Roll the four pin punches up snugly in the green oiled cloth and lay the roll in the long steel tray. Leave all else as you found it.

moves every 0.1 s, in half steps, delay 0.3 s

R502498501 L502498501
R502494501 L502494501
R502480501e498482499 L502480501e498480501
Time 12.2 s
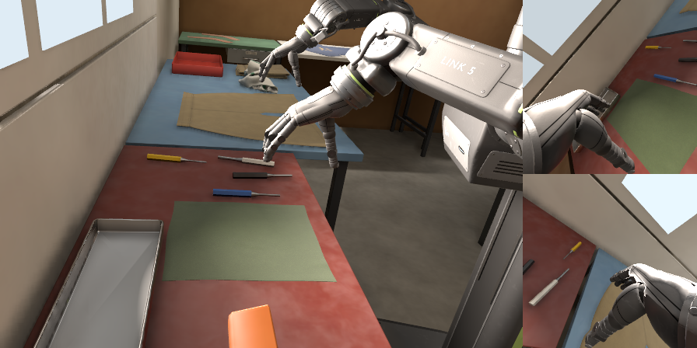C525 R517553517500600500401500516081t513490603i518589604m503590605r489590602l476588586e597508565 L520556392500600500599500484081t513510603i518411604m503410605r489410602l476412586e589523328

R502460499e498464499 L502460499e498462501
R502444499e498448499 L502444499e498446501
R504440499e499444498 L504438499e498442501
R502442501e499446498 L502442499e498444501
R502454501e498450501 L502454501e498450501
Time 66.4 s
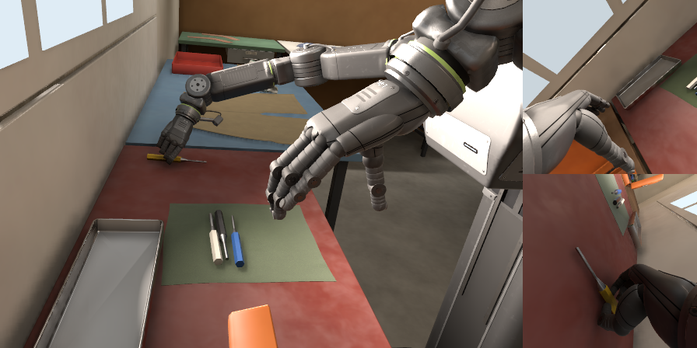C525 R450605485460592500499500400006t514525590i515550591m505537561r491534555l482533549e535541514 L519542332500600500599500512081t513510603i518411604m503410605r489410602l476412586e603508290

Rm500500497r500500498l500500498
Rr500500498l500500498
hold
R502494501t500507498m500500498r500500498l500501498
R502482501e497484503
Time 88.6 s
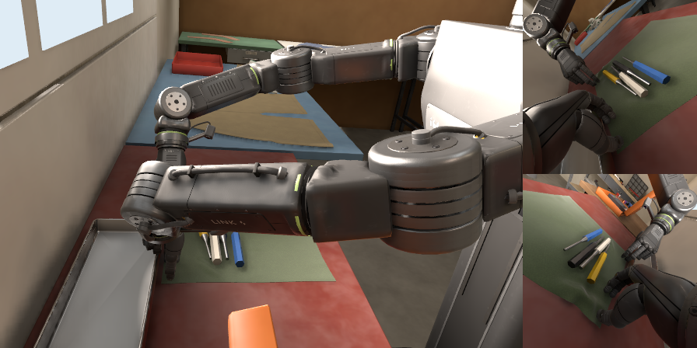C525 R467602424501600500516500401028t512519604i520560605m505560605r492534555l482533550e522539483 L473602379500600500516500401028t512481604i520440605m505441605r492466556l482467550e541536332

R504504491t500504500i500495500m500496500 L500506508t500496500i500504500m500504500
R504504491i500495500m500496500 L501506510i500504500m500504500
R504506491t501504500i500495500m500496500 L501506510t500496500i500504500m500504500
R504506491i500495500m500496500 L501506510t500496500i500504500m500504500
R504506491t500504500i500495500m500496500 L501506510t500496500i500504500m500504500
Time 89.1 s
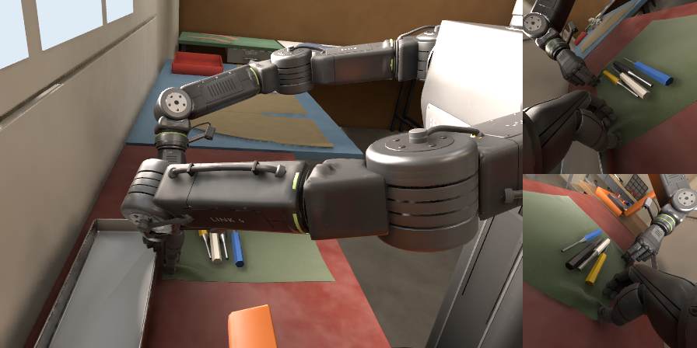C525 R467602422501600500516500401017t512524604i520553605m505554605r492534555l482533550e522539482 L473602380500600500516500401017t512476604i520446605m505447605r492466556l482467550e540536332

Rt500504500i500495500m500496500 L500506508t500496500i500504500m500504500
R501504498t500504500i500495500m500496500 Lt500496500i500504500m500504500
Rt500504500i500495500m500496500 Lt500495500i500504500m500504500
Rt500504500i500495499m500496500 Lt500495500i500504500m500504500
Rt500504500i500495498m500496500 Li500505500m500505500
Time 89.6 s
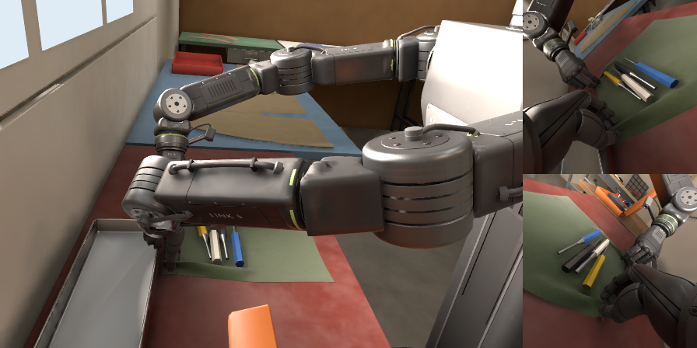C525 R468602420501600500516500401006t512528604i520545605m505548605r492534555l482533550e521539481 L473602382500600500516500401007t512473604i519453605m505453605r492466556l482467550e540536334

Rt500505500m500496500 Lt500499500i500505500m500506500
Rt500506500m500496500 Li500506498m500501499
Rt501501500i499497499m500495500 Lt501494499i499503499m500502499r500500499
Rt501506498i498499500m500498499 Lt501487496i499504498m499505497r500500498l500500498
R507496502t501513496i497496499m499494497r500500499l500500499 L508498498t502481494i498505498m499509496r500500497l501500498
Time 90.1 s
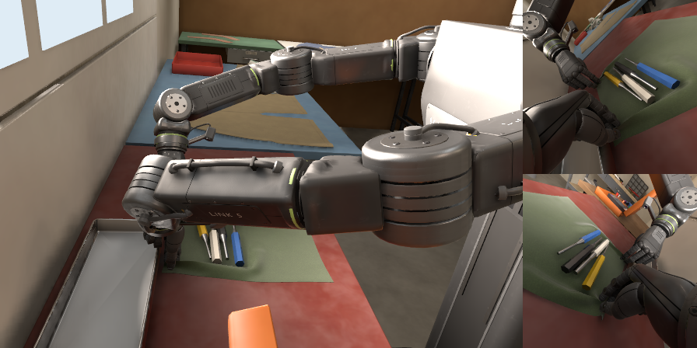C525 R468602420501600500516500401000t512531605i521541605m505543606r492534555l482533550e521539481 L473602383500600500516500401001t512471605i520458606m506457606r492466556l482467550e540536334

R514482505t502519493i497493497m499493495r500500498l500500498 L515484500t502480493i498506497m499509496
R518470506501500502500t502520492i497492496m499491495l501500498 L519470503r500500498l501500498
R522462505r500500498l501500498 L524462504i498507497r500500498
R519468503r500500498l501500498 L519468501t503480493r500500498l500500498
Rr500500498 Lt503480492m498509495r500500498l500500498
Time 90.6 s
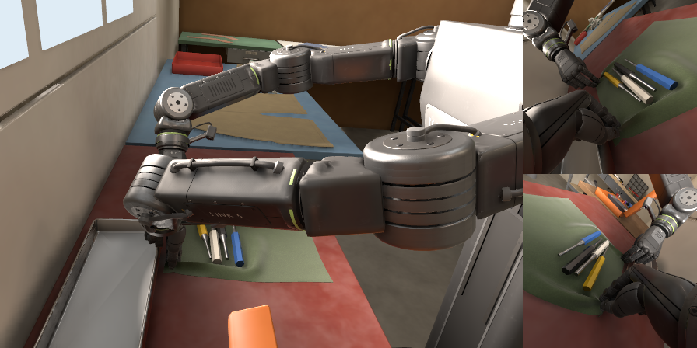C525 R468601420501600500516500401000t512533605i520541605m505542605r492534554l482533549e521539482 L474601382500600500516500401000t512468605i519460605m506458605r492466553l483467548e540536332

Rr500500498l500500498 L504494499r500500498
Rr500500498l500500498 Li497508497r500500498l500500498
Rr500500498 Lr500500498
Rr500500498l500501498 Lr500499498l500499498
Rr500501498 Lm497510495
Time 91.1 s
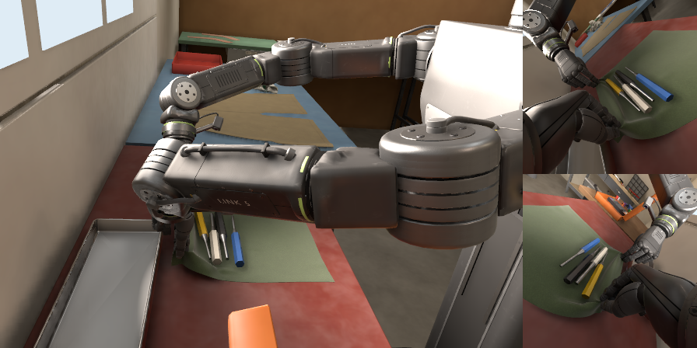C525 R471596421500600500516500401000t512533605i519542605m505542606r492534551l482533546e522536488 L476596383500600500516500401000t512468605i520461605m507458606r492467550l482467546e542532328

hold
Rr500501498l500501499 Lr500499499l500499499
hold
R504498501r500501499
Lr499499499
hold
R502498499
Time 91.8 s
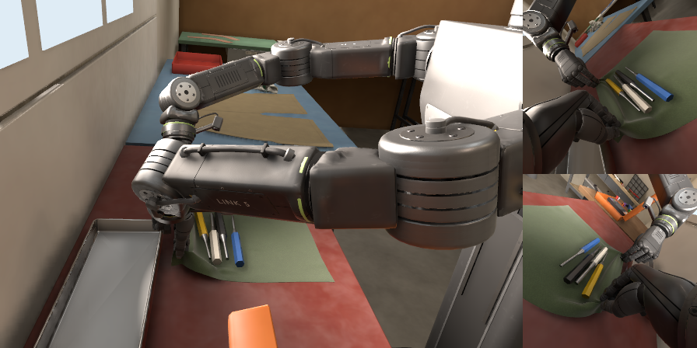C525 R471596421500600500516500401000t512533605i519542605m505542606r492535547l482535543e522536487 L476596383500600500516500401000t512468605i520460605m507458606r492465548l482465543e542532328

R506496500 L509496502
R524494504 L526492506
R546490509 L546488511
R561492511 L563488512e521478461
R568494513e516484554 L570492513
R565498512 L567496511
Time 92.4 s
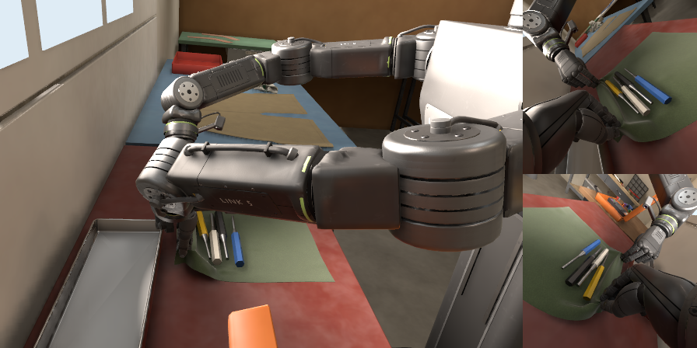C525 R473595421500600500516500401000t512533605i519542605m505542606r492536547l482535543e522535489 L478596383500600500516500401000t512468605i520460605m507458606r491464547l482465543e542532327

R558500509 L560500509
R553504507 L556504508
R548506508 L550508508
R541510506 L541510508
R530512504 L531512506
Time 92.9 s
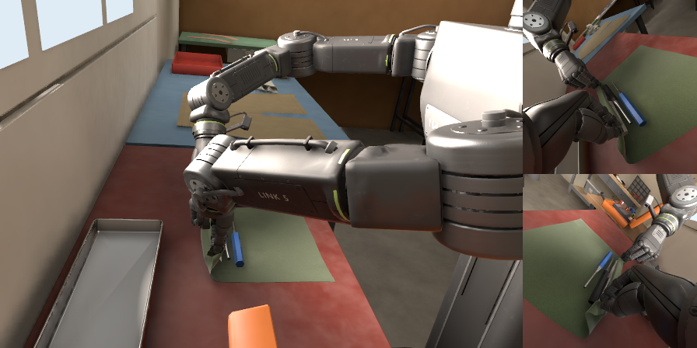C525 R486595423499600500515500401000t512533605i519542605m505542606r492536547l482535543e526533500 L492595386500600500516500401000t512468605i520460605m507458606r491464547l482465543e547527319

R518510504 L519508503
R509504502
L504500499
hold
hold
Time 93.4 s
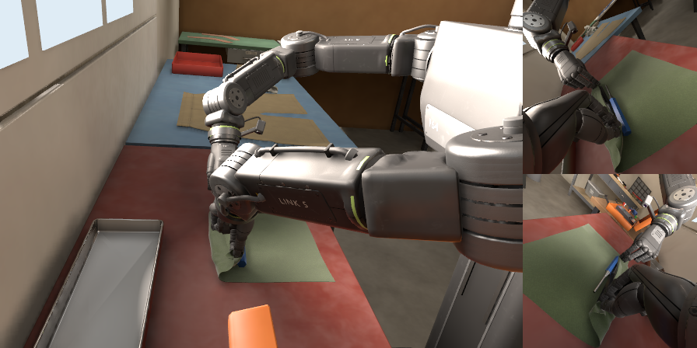C525 R493597424500600500516500401000t512533605i519542605m505542605r492536547l482535543e528533505 L499597387500600500516500401000t512468605i520460605m507458606r491464547l482465543e550527315

hold
hold
R502500499
R500500500
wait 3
R502500501t502518493i499492497m499492496 L504498499t503481493i498507497m497509496
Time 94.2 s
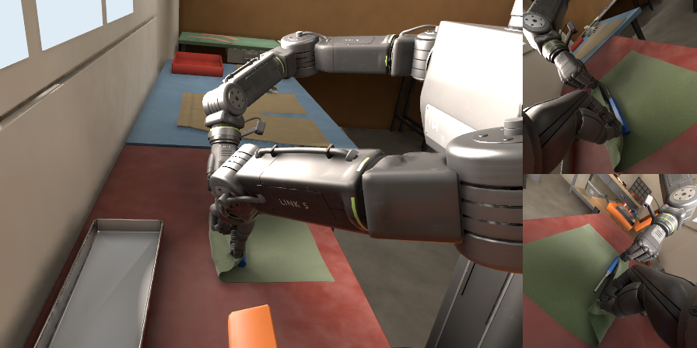C525 R493597424500600500516500401000t512533605i519542605m505542606r492536547l482535543e528533505 L499597387500600500516500401000t512468605i520460605m507458606r491464547l482465543e550527315

R505500503t502508496i500500499m500500498r500499501l500500501 L505498497t502490496i500499500m498501498r500500501l500500501
R505498505t501494499i501512501m500511499r500499503l500499503 Lt501505499i501488501m499489499r500501505l501501505
R506498507t500486500i500515501m500517500r500499505l500499504 L505498497t501513500i500485500m501487499l500501504
R504498507t500484501i500517500m500517501r500499504 L507498496t500517500i500483500m501483500r500501507l501502506
R506498507t500489501i500510500m500510501 L507498496t500511501i499488500m500489501
R508494506t500496500m500503500r500500502l500500501 L511494493i499494500m500495500r500501503
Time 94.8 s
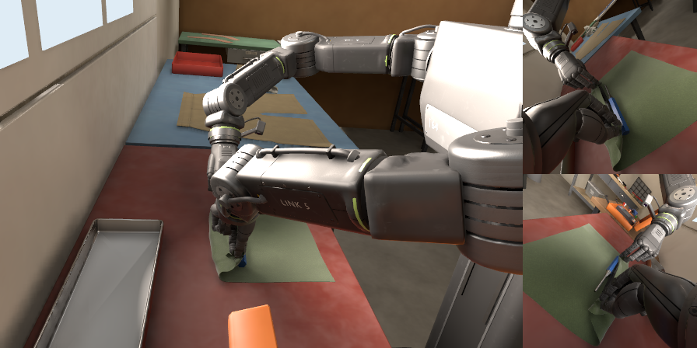C525 R493597425500600500516500401000t513534604i520544605m505545605r492535548l482534544e528533505 L499597386500600500516500401000t512466604i521457605m505456605r491465548l482466544e551527315

R515488509i500501500l500500501 L516488492l500500501
R519482509r500500502l500500501 L522482490
R525478510r500500502l501499503 L528480489
R534480512 L535482491e518480481
R547484513l500500501e515486527 L544486495
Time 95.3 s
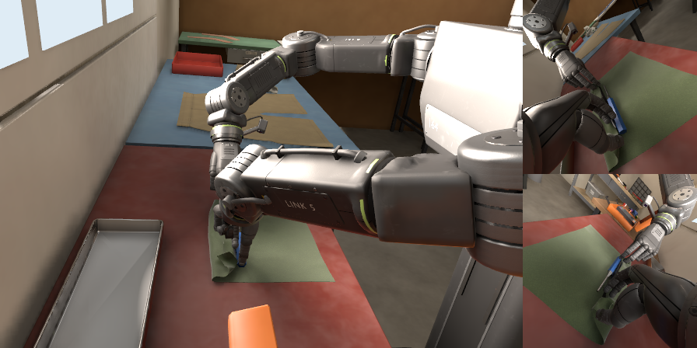C525 R494596426500600500516500401028t513519605i520560606m505560605r492534553l482534548e529533507 L501596385500600500516500401029t513481605i520440605m505440605r491466555l482468550e552527313

R566492514e518484530 L561490503
R580498514 L579496510
R588502514 L593500515
R593502515 L595502516
R593502515 L595502516
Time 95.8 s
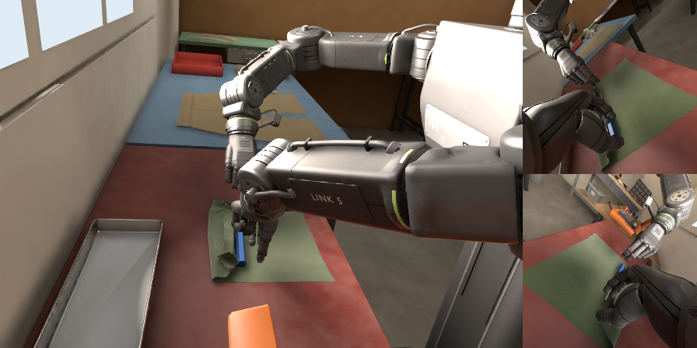C525 R502593429499600500516500401028t513519605i520560605m505560605r492534555l482533550e532529513 L509593383500600500516500401029t513481605i520440605m505441605r491466555l482468550e556522308

R588502514 L591500515
R573502512e521494524 L576500513e517492487
R556500508 L558500509e512494491
R533500506 L533500506e503494497
L516500504
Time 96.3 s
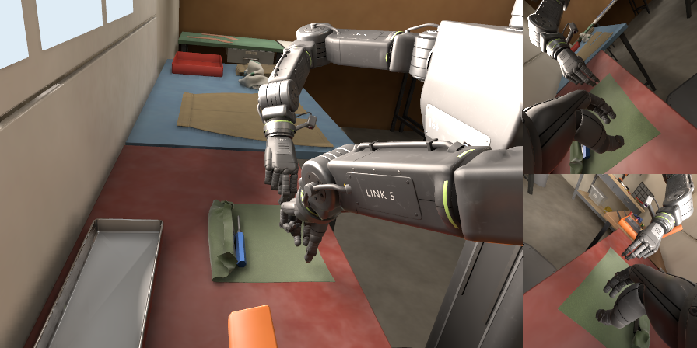C525 R522593432499600500515500401028t513519605i520560605m505560605r492534555l482533550e539528521 L529593387500600500516500401029t513481605i520440605m505441605r491466555l482468550e563520303

L505500503500500500500
hold
hold
hold
R503512503 L501514502
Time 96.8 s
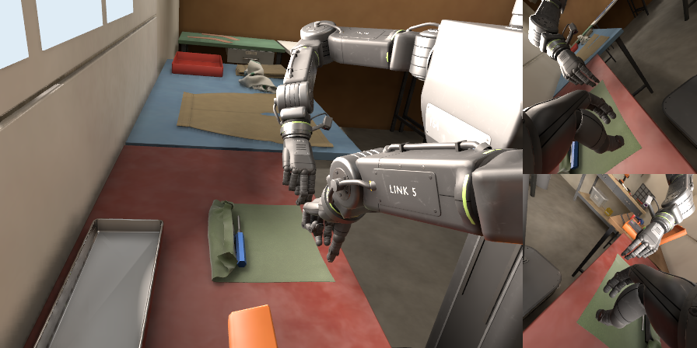C525 R529594433500600500516500401028t513519605i520560605m505560605r492534555l482533550e541527524 L536593388500600500516500401029t513481605i520440605m505441605r491466555l482468550e564519302

R503524505 L499526502
R502530508 L499532502
R502528506 L499530502
R503524503 L500524500
R504520499 L502522499
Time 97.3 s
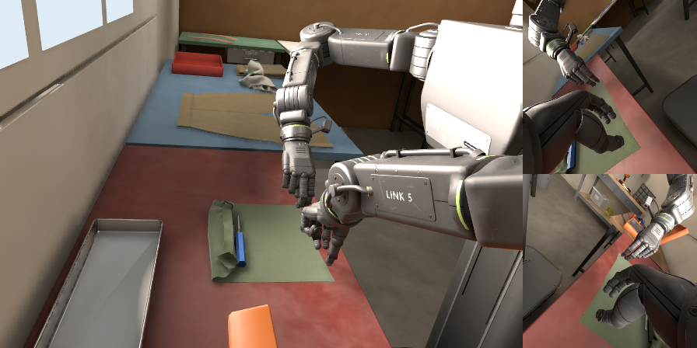C525 R529596434500600500516500401028t513519605i520560605m505560605r492534555l482533550e541528524 L536596388500600500516500401029t513481605i520440605m505441605r491466555l482468550e563520303

R502520499 L502520499
R502518499 L502518501
L502512501
R502506501
Lt500499499
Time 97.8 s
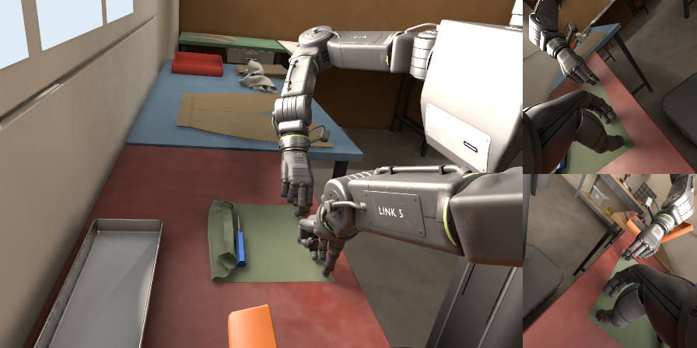C525 R529602434500600500516500401028t513519605i520560605m505560605r492534555l482533550e541531523 L536602388500600500516500401029t513481605i520440605m505441605r491466555l482468550e562523304

hold
Lt501498499
Rt500503500i500497500m500497500 Lt501497500i500502500m500502500
R501504498t500505500i500495500m500495500 L501504502t501496500i500504500m500504500
R502504493 L500504506
R502504491t500505500i500495500m500495500 L500504508t500496500i500504500m500504500
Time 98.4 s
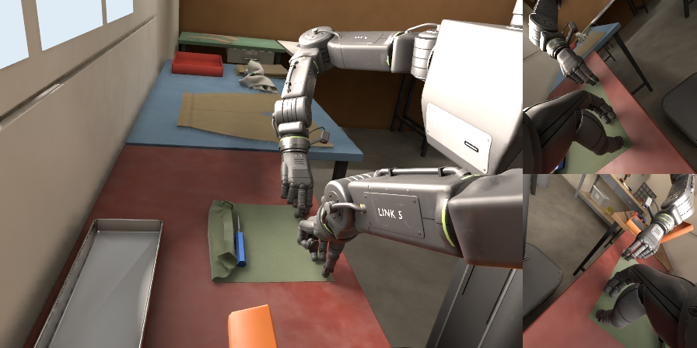C525 R529602434500600500516500401028t512519604i520560605m505560605r492534555l482533550e541531523 L536602388500600500516500401028t512482604i520441605m505441605r491466555l482468550e562524304

R504504491t500504500i500495500m500495500 L500504508i500504500m500504500
R504504491t500504500i500495500m500495500 L500504508t500497500i500503500m500504500
R504504491t500505500i500495500m500495500 L500504508t500497500i500503500m500504500
R504504491t500505500i500495500m500495500 L501504510t500496500i500503500m500504500
R504504491t500505500i500495500m500495500 L501504510i500503501m500504501
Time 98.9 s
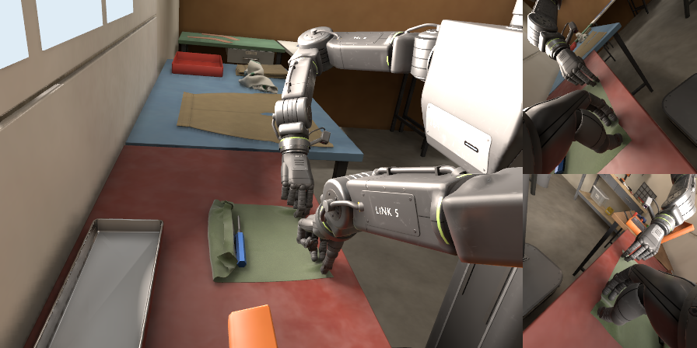C525 R529602433500600500516500401017t512524605i520554605m505553605r492534555l482533550e540532522 L535602390500600500516500401019t512478604i520446605m505446605r491466555l482468550e561524305

Rt500505500i500495500m500495500 Lt500496500m500504500
Rt501505500i500495500m500495500 L501506504t500496500i500503500m500504500
Rt501506500i500495500m500495500 Lt500496500i501504500m500505500
Rt501507499i499494499m500495500 Lt500496500
Rt501507500i499494499m500495500 Lt500495500i500504500m500505500
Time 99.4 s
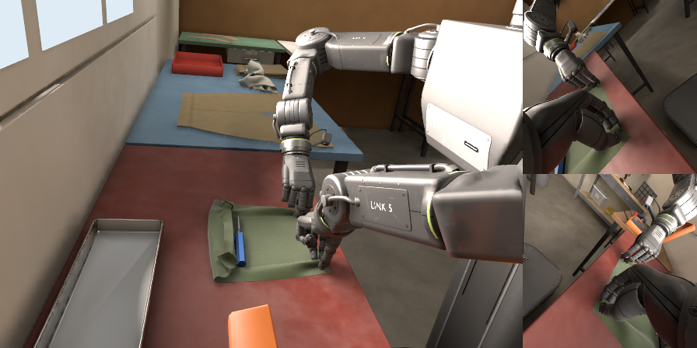C525 R529602431500600500516500401004t512529605i520546605m505546605r492534555l482533550e539532521 L535602392500600500516500401009t512474604i519452605m505453605r491466555l482468550e559525306

Rt501506498i499497499m500497498 Lt501494500i500504500m500505500
Rt501514496i498495498m499494497r500500499l501500499 Lt501493500i500504500m500501500
Rt502521492i497492497m499490495r500500497l501500498 Lt501497499i500505499m500500499
Rt502522491i497491496m499489494 Lt501492498i499502499m500504498
R496496501l500500498 L495496497t501486495i498505498m499508497r500500499l500499498
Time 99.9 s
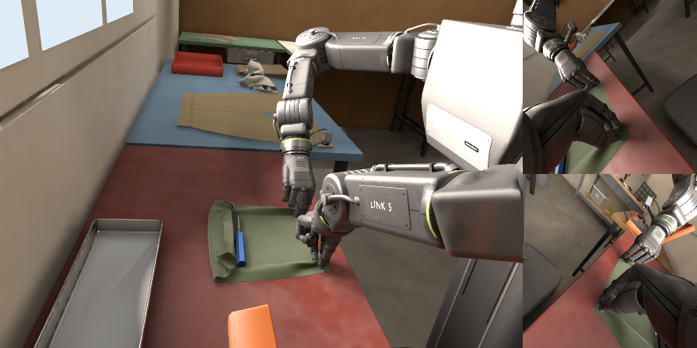C525 R529602430499600500516500401000t512532606i520541605m506542607r492534555l482533550e539532521 L535602392500600500516500401004t512473605i520457605m505457606r491466555l482468550e559525306

R490482501r500500498l500500498 L487482497t502480493i497507497m499510496r500500497l501500498
R483470498m502490495r500500498 L481468497t502480493i497507497m499509496l501500498
R483464498r500500498l500500498 L482462496l501500498
R489472499499500498500r499500498 L489472497r500500498l501500498
Rr499500498l500501498 L496484499r500500498
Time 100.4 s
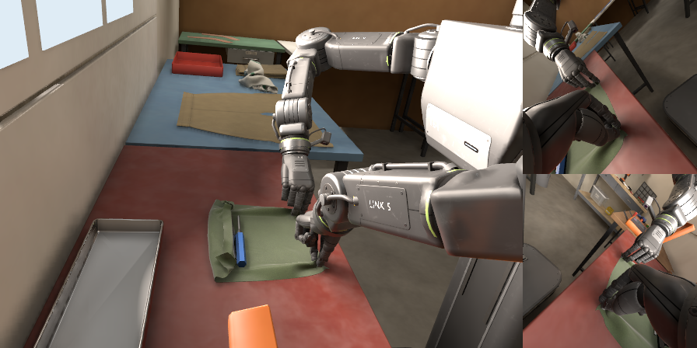C525 R529601431500600500516500401000t512535605i520540605m502541605r492534552l482533547e539532521 L534601392500600500516500401000t512469604i520460605m505459605r491466554l482467549e559524306

R500494500r500500498 Li499508497r500500498l500500498
Rr500501498l500501498 Lr500500498l500500498
L502500499r500500498
Rl500501499 Lt502481493i497507497m497510495r500499498l500499498
R500498500r500501499 Lr500499498
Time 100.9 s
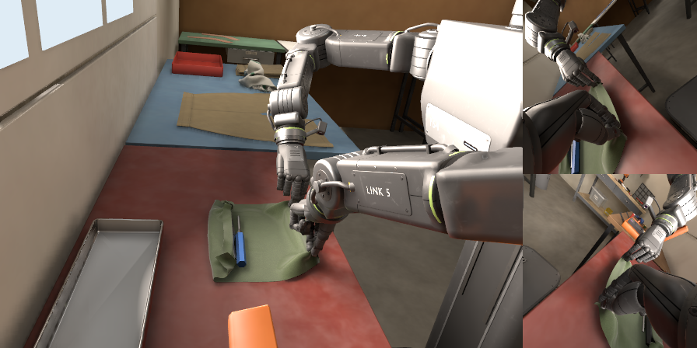C525 R526596430501600500516500401000t513536605i521540605m504542606r491534549l482534544e538529521 L531596391500600500516500401000t513468605i519459605m507459605r492467551l483467546e559521306

R489486497 L491486498
R476470494r500501499 L476468496r500499499l500499499
R454448491 L455446493
R437434488 L440432491r500499499
R417432485 L422434487
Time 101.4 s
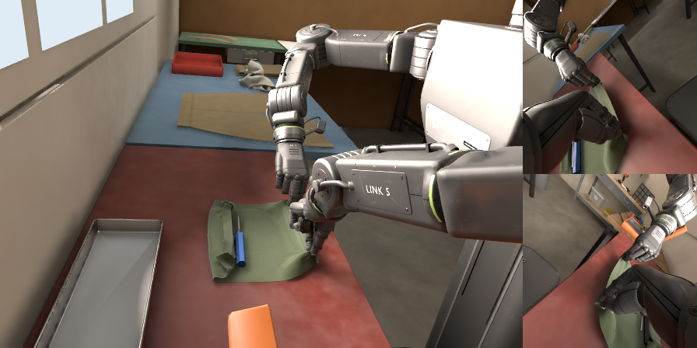C525 R525595430501600500516500401000t513536605i521540605m504542606r492536547l482535543e538529521 L530595391500600500516500401000t513468605i520460605m507459606r492466548l482466544e560521306

R407442483e469480463 L407444485r500499499
R398462481e466488455 L398464481t502480492e470502527
R392480481e463500446 L392482483e462508535
R392504481e463514437 L392504483e457522542
R394524482e464524433 L396524484e452532546
